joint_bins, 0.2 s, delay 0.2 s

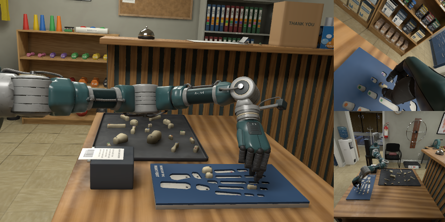R joints 76 58 85 70 -107 -82 55, -53 -741 56, 1 1 -100, -100 5 -1, 6, tips 15 32 124, 15 63 126, 7 43 68, -10 41 61, -22 40 55. Torso joints 506. Base. Camera -770 -388 413, 96 -15 -26, -14 -99 6

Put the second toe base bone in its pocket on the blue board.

132 93 123 163 146 146 76 18 128 128 128 128 128 128 128 129 129 128 128 128 128 128 129 128 128 128 128
